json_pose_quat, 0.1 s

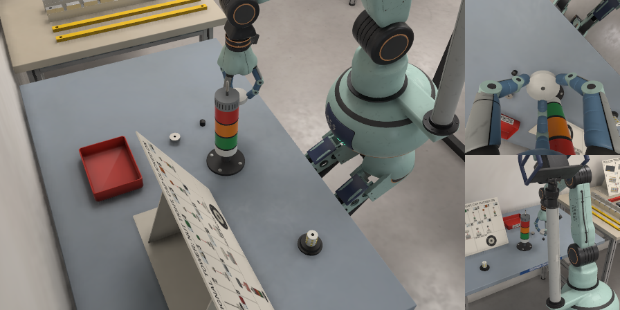R 355 -40 909, -1 0 -100, -14 99 0, 48, tips 0 -32 146, 28 16 146, -28 16 146. Base. Camera 769 804 1712, -29 -61 -74, -91 41 2
{"arm": {"position": [0.355, -0.040, 0.909], "rotation": [0.004, 0.071, -0.997, -0.001], "gripper": 0.048, "thumb": [0.000, -0.032, 0.146], "index": [0.028, 0.016, 0.146], "middle": [-0.028, 0.016, 0.146]}, "base": [0.000, 0.000, 0.000]}

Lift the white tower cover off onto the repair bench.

{"arm": {"position": [0.351, -0.045, 0.858], "rotation": [0.003, 0.071, -0.997, 0.001], "gripper": 0.033, "thumb": [0.000, -0.025, 0.144], "index": [0.017, 0.010, 0.143], "middle": [-0.017, 0.010, 0.143]}}
